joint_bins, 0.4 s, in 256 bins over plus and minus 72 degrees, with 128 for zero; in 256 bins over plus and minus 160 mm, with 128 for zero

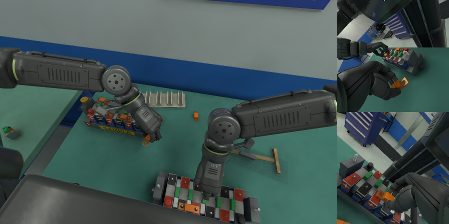R joints 94 30 -116 130 116 -66 -92, 226 -80 988, 0 0 -100, -100 2 0, 13, tips 12 26 104, 20 51 105, 5 52 105, -9 36 47, -18 35 43. L joints 99 58 -115 129 116 -51 -61, 324 120 1024, 0 0 -100, 44 90 0, 13, tips 13 -26 105, 20 -52 105, 5 -52 106, -9 -36 47, -18 -35 43. Torso joints 809. Base. Head 12 55. Camera 124 16 1469, 56 12 -82, 21 -98 0

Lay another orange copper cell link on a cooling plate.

126 126 127 125 128 128 130 2 128 128 128 128 128 128 128 128 128 128 128 128 128 128 128 128 128 128 128 128 128 128 2 128 128 128 128 128 128 128 128 128 128 128 128 128 128 128 128 128 128 128 128 128
